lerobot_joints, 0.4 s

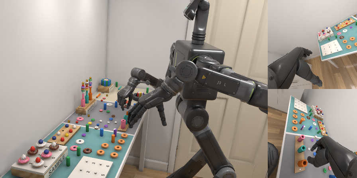R joints -3 31 -13 134 37 -81 -5, 315 -160 896, 0 0 -100, 76 64 0, 11, tips 15 28 124, 15 65 126, 7 43 74, -10 40 66, -22 39 59. L joints 94 116 -79 133 87 -67 19, 276 440 1112, 0 0 -100, -100 0 0, 96, tips 15 12 123, 21 -106 124, 4 -106 125, -13 -107 122, -28 -104 102. Torso joints 367. Base. Camera 409 1195 1503, -9 -94 -33, -99 7 7
{"right_j1.pos": -3.1, "right_j2.pos": 30.7, "right_j3.pos": -13.4, "right_j4.pos": 134.0, "right_j5.pos": 36.9, "right_j6.pos": -81.4, "right_j7.pos": -5.0, "right_grip.pos": 12, "right_thumb_x.pos": 14.9, "right_thumb_y.pos": 28.2, "right_thumb_z.pos": 124.4, "right_index_x.pos": 14.9, "right_index_y.pos": 65.5, "right_index_z.pos": 125.6, "right_middle_x.pos": 6.7, "right_middle_y.pos": 43.3, "right_middle_z.pos": 73.8, "right_ring_x.pos": -9.8, "right_ring_y.pos": 40.0, "right_ring_z.pos": 65.8, "right_little_x.pos": -21.6, "right_little_y.pos": 39.4, "right_little_z.pos": 59.1, "left_j1.pos": 94.5, "left_j2.pos": 115.7, "left_j3.pos": -79.2, "left_j4.pos": 133.1, "left_j5.pos": 86.9, "left_j6.pos": -66.8, "left_j7.pos": 19.4, "left_grip.pos": 100, "left_thumb_x.pos": 15.0, "left_thumb_y.pos": 12.0, "left_thumb_z.pos": 123.1, "left_index_x.pos": 21.1, "left_index_y.pos": -105.7, "left_index_z.pos": 124.2, "left_middle_x.pos": 4.0, "left_middle_y.pos": -106.2, "left_middle_z.pos": 125.3, "left_ring_x.pos": -12.6, "left_ring_y.pos": -106.9, "left_ring_z.pos": 121.5, "left_little_x.pos": -28.1, "left_little_y.pos": -104.4, "left_little_z.pos": 102.2, "t1.pos": 366.5, "forward.pos": 0.0, "left.pos": 0.0, "turn_left.pos": 0.0}

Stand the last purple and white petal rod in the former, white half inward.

{"right_j1.pos": 18.7, "right_j2.pos": 20.0, "right_j3.pos": -31.7, "right_j4.pos": 116.4, "right_j5.pos": 44.6, "right_j6.pos": -84.3, "right_j7.pos": -20.6, "right_grip.pos": 12, "right_thumb_x.pos": 15.0, "right_thumb_y.pos": 28.5, "right_thumb_z.pos": 124.4, "right_index_x.pos": 14.8, "right_index_y.pos": 64.4, "right_index_z.pos": 125.6, "right_middle_x.pos": 6.6, "right_middle_y.pos": 43.6, "right_middle_z.pos": 73.7, "right_ring_x.pos": -9.9, "right_ring_y.pos": 39.9, "right_ring_z.pos": 65.7, "right_little_x.pos": -21.6, "right_little_y.pos": 39.4, "right_little_z.pos": 58.9, "left_j1.pos": 94.5, "left_j2.pos": 115.9, "left_j3.pos": -79.4, "left_j4.pos": 133.2, "left_j5.pos": 86.9, "left_j6.pos": -66.7, "left_j7.pos": 19.3, "left_grip.pos": 100, "left_thumb_x.pos": 15.0, "left_thumb_y.pos": 11.9, "left_thumb_z.pos": 123.1, "left_index_x.pos": 21.1, "left_index_y.pos": -105.6, "left_index_z.pos": 124.2, "left_middle_x.pos": 4.0, "left_middle_y.pos": -106.2, "left_middle_z.pos": 125.3, "left_ring_x.pos": -12.6, "left_ring_y.pos": -106.9, "left_ring_z.pos": 121.5, "left_little_x.pos": -28.2, "left_little_y.pos": -104.3, "left_little_z.pos": 102.2, "t1.pos": 367.4, "forward.pos": -0.1, "left.pos": -0.1, "turn_left.pos": 0.0}
